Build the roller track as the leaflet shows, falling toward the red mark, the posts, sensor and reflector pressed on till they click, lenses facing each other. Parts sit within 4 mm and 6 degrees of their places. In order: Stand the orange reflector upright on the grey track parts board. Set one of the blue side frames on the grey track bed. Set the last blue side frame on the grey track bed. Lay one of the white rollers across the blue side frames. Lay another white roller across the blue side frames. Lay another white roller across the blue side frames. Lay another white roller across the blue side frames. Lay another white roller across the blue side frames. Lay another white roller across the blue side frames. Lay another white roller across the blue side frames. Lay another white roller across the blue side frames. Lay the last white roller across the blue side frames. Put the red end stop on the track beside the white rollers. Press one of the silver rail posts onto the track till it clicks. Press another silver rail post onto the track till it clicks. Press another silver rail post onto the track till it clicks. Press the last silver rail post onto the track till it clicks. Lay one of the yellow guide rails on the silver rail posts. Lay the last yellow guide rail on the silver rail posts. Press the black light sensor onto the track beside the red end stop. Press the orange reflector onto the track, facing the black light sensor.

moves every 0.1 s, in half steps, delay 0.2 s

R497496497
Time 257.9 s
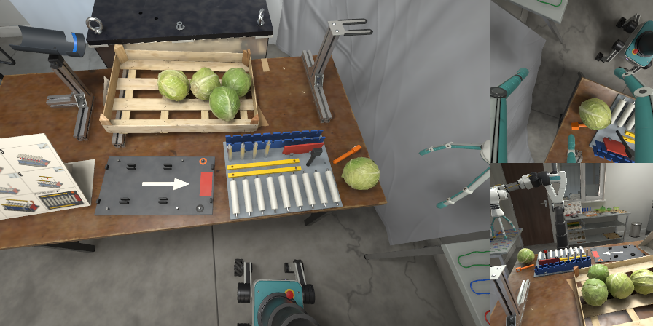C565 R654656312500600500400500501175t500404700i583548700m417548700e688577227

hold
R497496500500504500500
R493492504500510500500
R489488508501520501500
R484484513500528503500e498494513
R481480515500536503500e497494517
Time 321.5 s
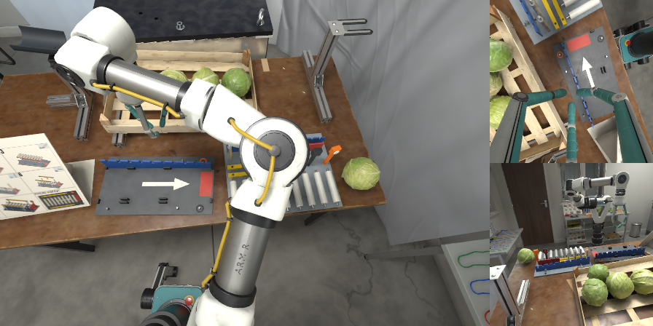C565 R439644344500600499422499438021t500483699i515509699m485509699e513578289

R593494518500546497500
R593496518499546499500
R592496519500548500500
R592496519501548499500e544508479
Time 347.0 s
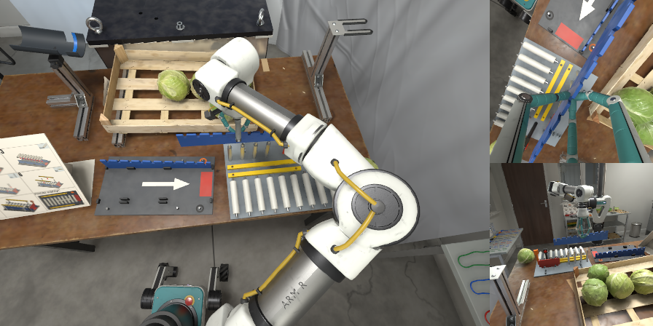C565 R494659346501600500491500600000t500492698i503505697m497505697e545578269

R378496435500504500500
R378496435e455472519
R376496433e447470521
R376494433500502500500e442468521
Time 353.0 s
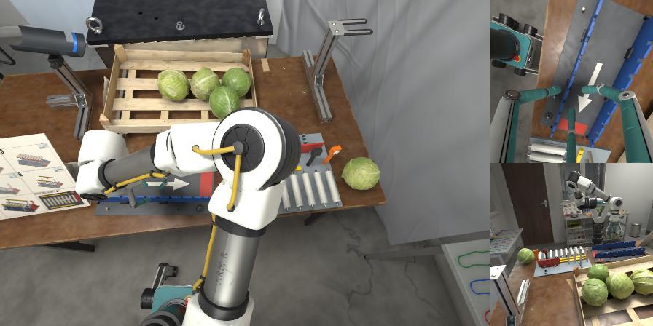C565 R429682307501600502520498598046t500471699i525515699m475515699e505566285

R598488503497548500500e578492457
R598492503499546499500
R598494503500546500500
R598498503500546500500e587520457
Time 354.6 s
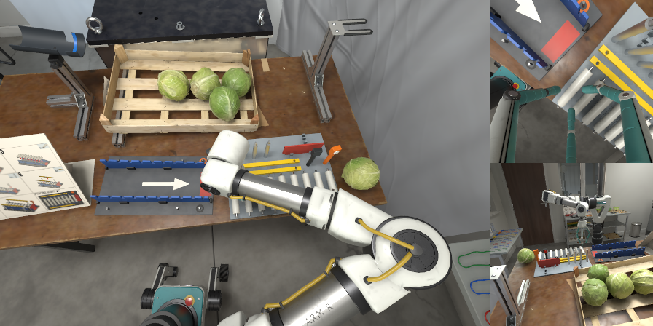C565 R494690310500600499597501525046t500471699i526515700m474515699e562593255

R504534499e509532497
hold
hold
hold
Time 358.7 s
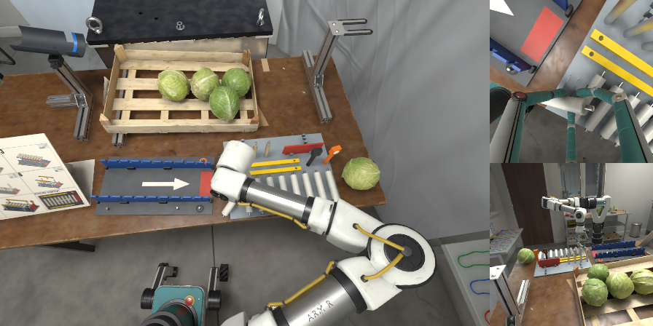C565 R498700310500600500599500513023t500482699i515509700m484509700e566605253

R501520499
R496514501m500500499
R493512504
R491510506
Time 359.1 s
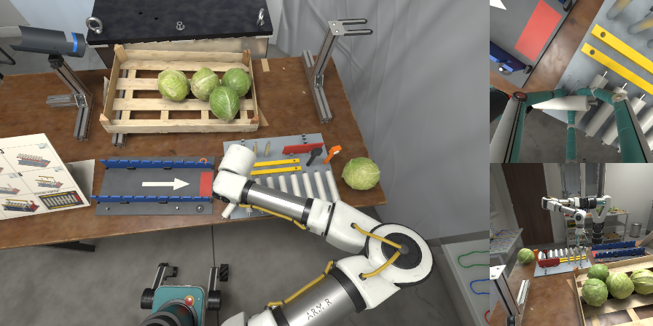C565 R498704310500600500599500513023t500482699i516509700m484509700e566607254

R493510504
R493508504501502501500
R493506504t500497500i502501500m498501500
hold
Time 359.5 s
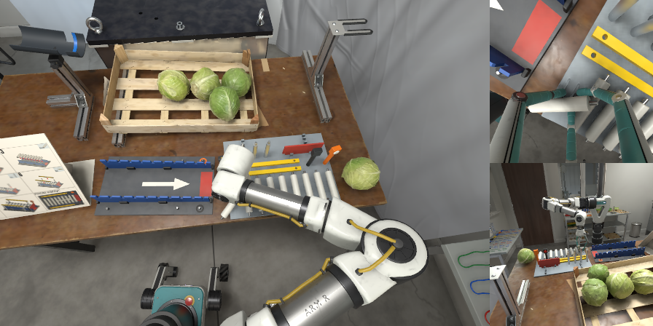C565 R497706311500600500599500513024t500482699i516509700m484509699e565607256

Ri502501500
hold
R497498497t500498500i504502500m498501500
Ri503502500
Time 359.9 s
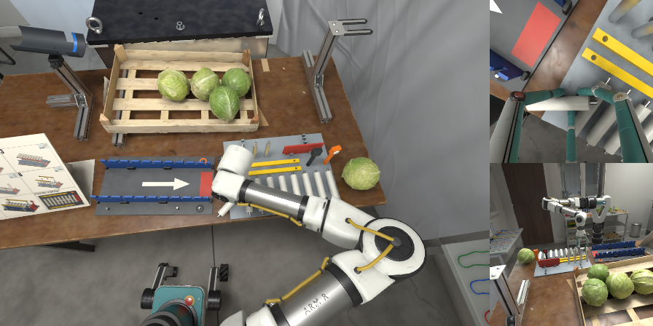C565 R497707312500600500599500512028t500479699i518510700m482510699e565608256

Rt500498500
hold
Rt500497500i502501500m497502500
hold
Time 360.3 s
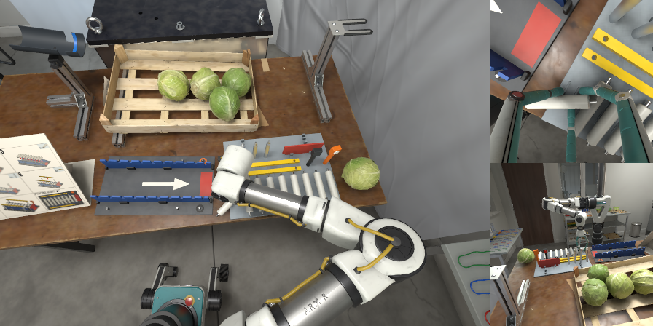C565 R497707312499600500599500512034t500477699i521512700m480511699e565608256

Rm498501500
hold
Rt500496500i503502500m497502500
hold
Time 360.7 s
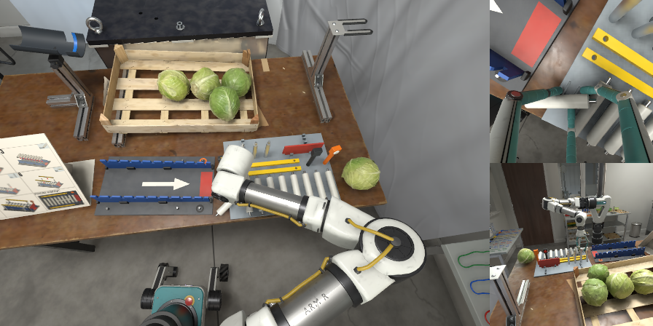C565 R497707312499600500599500512039t500474700i523513700m477513699e565608256

hold
hold
hold
hold
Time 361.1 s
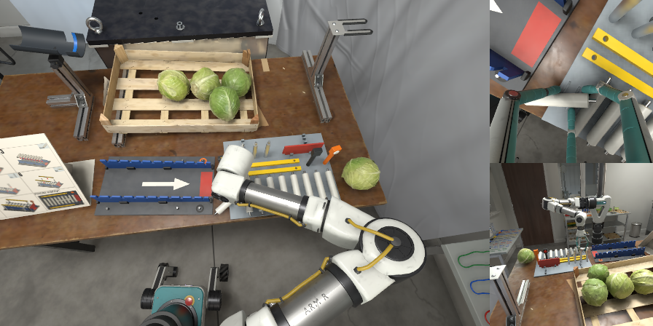C565 R497707312499600500599500512046t500470700i525515700m475515699e565608256

R497498497501498499500
R494498494503498494500
R492498494504498493500
R490496493504498493500
R490496493504496496500
R490498493504496496500
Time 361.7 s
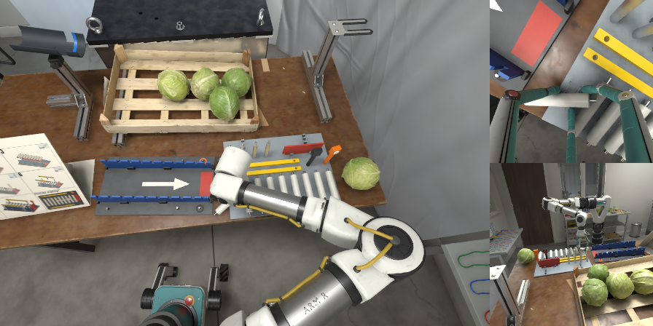C565 R496707312502600502599498513046t500470700i525515700m474515699e565608257

R490498493506498494500
R490498493504498493500
R490496493504498493500
R490498493503498494500
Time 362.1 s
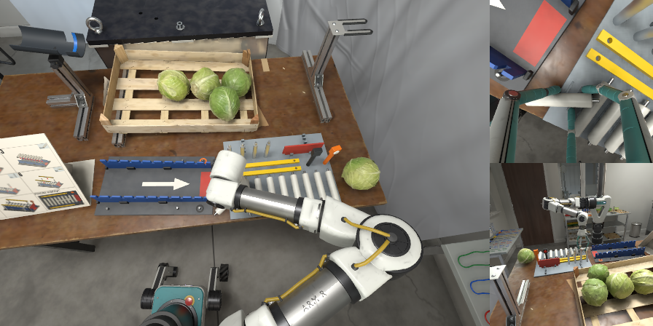C565 R495707311505600505599494515046t500470700i525515700m475515699e564607258

R490498493504498496500
R490498493506496494500
R490496493506496494500
R490496493506498494500
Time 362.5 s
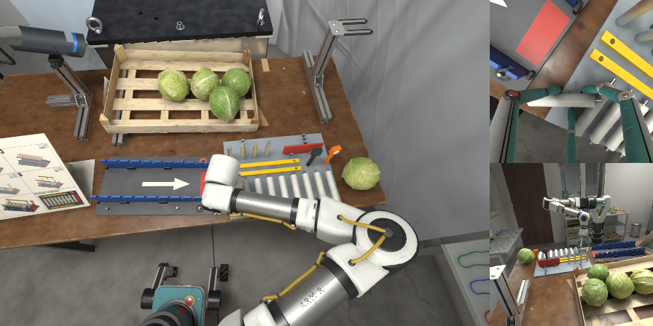C565 R494707310508599507598491516046t500470700i525515700m475515699e563607260

R493498493503498494500e500514503
R493498493503498494500e500520503
R490498493504498493500
R490498493506498494500
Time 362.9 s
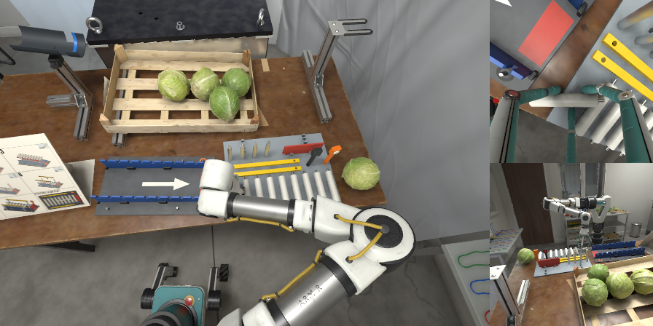C565 R493707309511599510598487517046t500470700i525515700m475515699e562609261

R490498493506496494500
R493498493504496496500
R494498494
hold
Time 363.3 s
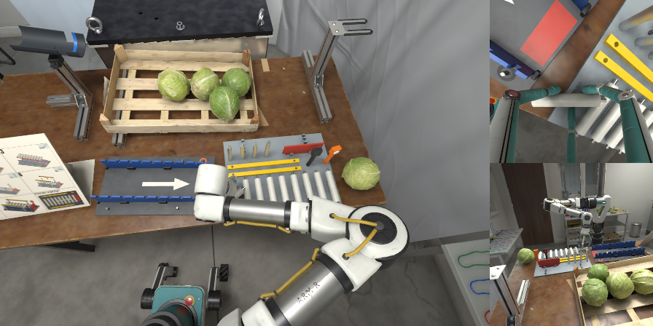C565 R492707309514598512597484518046t500470700i526515700m475515699e561610262

hold
Rt500503500i497498500m502498500
Rt500509500i492495500m507496500
Rt500503500i498499499m501499500
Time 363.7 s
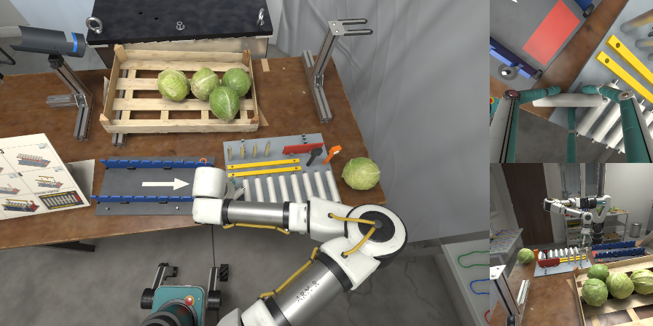C565 R492707308515598514597482519046t500470700i525515700m475515699e561610263

Rt500506498i492496497m507496498
Rt500509497i487493496m512493496
Rt500507498i490495498m509494498
Rt500506499i492496498m510494497
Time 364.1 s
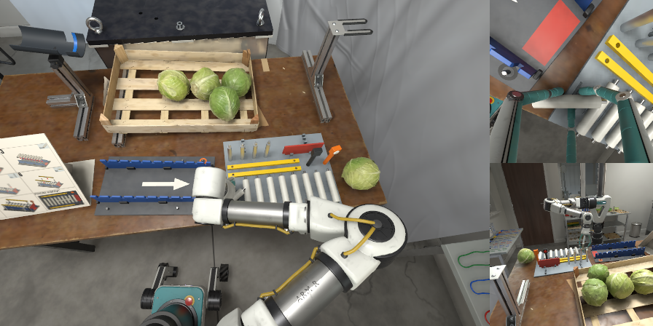C565 R492707308515598514597482519031t500478698i518510698m480512699e561610263

Ri493498498m511494497
Rt500505499i492498498m512494497
Rt500505499i492498498m513493497
Rt500505499i492498498
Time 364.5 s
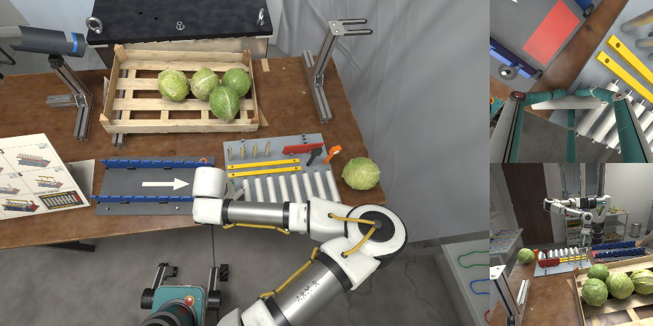C565 R492707308515598514597483519024t500482698i514505697m480511699e561610263

Rt500505499i492499498m513492496
Ri491499498m514492496
Rm514492495
Rt500505499
R497490500i491500498m515491495
R499476501497498503500t500505498i490500497
R499464504494494506500m516491494
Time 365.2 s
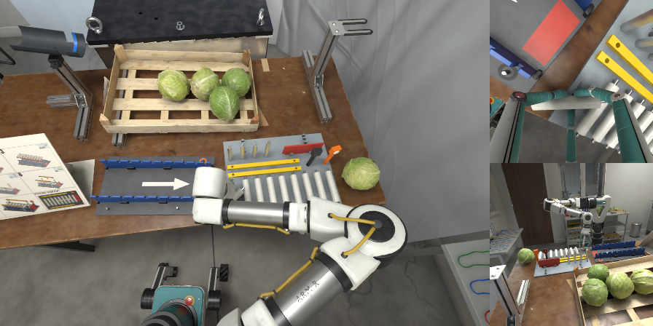C565 R492707308515598514597483519022t500484698i513504697m481511699e561610263

R500458506491492508500t500506498i490500497
R500458508491492508500i489500497m517490494
R500460514491494508500
R500462517491494508500
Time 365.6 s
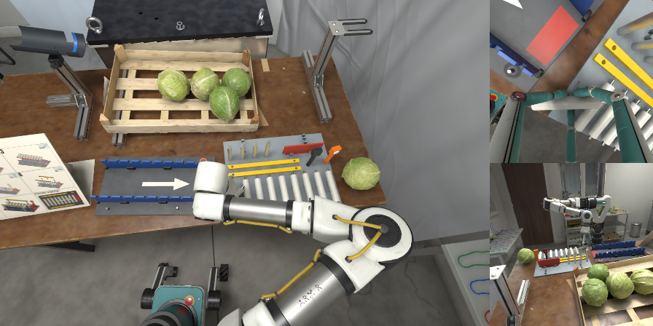C565 R492702309511599511596486523021t500484697i513504697m481511699e562607260

R498464518491492508500i492502498m517488493
R500466520491492508500
R500468523491492508500i492498497m516491494
R501470524491494508500
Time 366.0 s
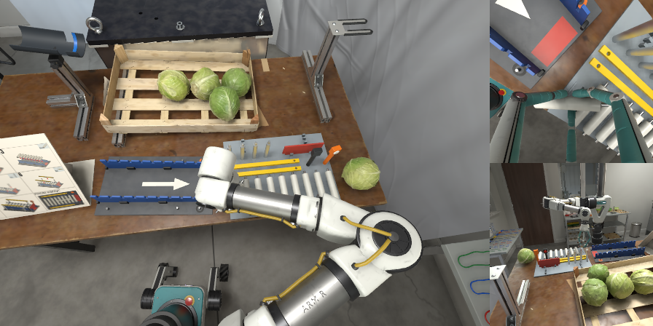C565 R492697311507600507596492527019t500485697i510503696m481511699e563605259

R500474525491494506500m515491495
R500480520493494504500i492501498e494486506
R498486513t500506499i494499499m510493497
R499492504499498501500t500503500i500501501m503498500
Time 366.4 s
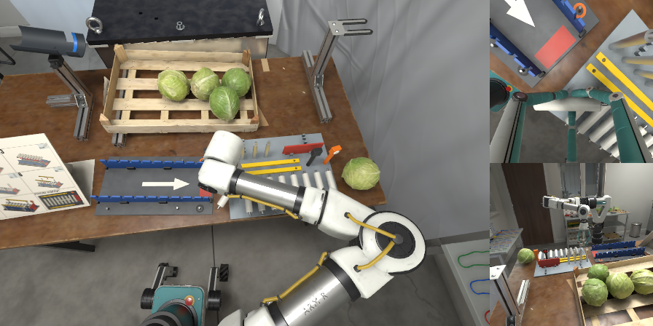C565 R492692315502600502595498531007t500488696i505501694m489507696e562604259

Rt500492503i512508505m490505504
Rt500491503
hold
Rt500498501
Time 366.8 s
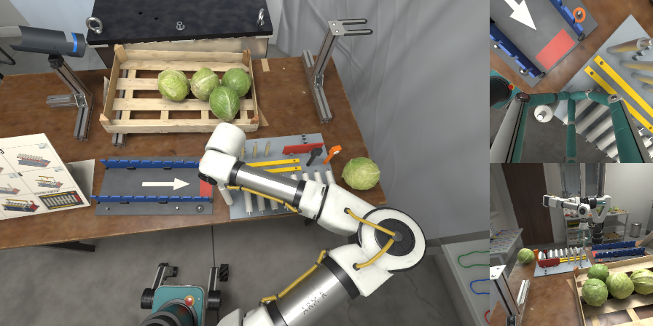C565 R492691317500600500594500533005t500489697i507503696m493504697e561602260

hold
hold
hold
hold
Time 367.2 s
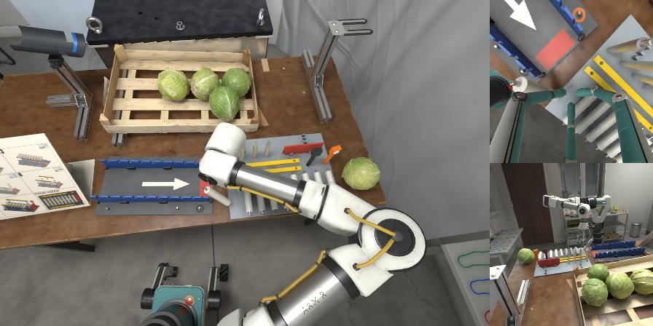C565 R492691317500600500595500533023t500482699i515509699m485509699e561602260

hold
R499498499
hold
hold
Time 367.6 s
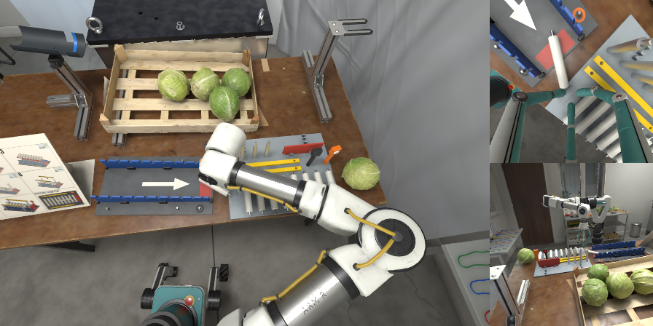C565 R492691317500600500595500533023t500482700i515509699m485509699e561602260

hold
hold
hold
hold
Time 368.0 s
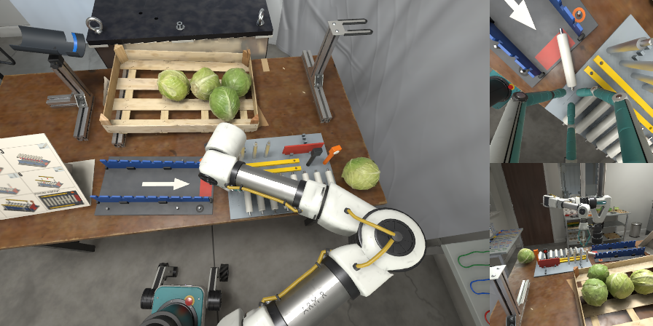C565 R492691317500600500595500533023t500482700i515509699m485509699e561602260

hold
hold
hold
hold
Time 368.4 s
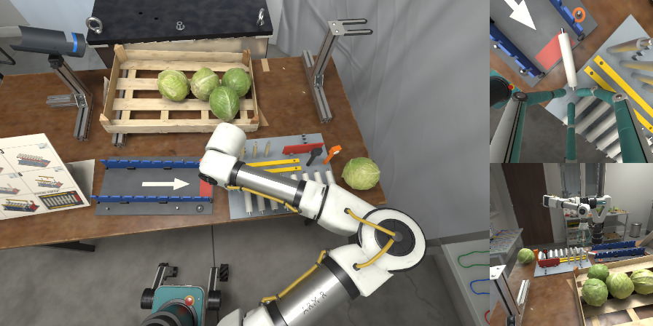C565 R492691317500600500595500533023t500482700i515509699m485509699e562602260

R496480499500496500500t500494500i505503501m495503501
R494464500500490500500t500488500i510506501m490506501
R490446504500478500500
R484438510500468500500
R473444524500460500500
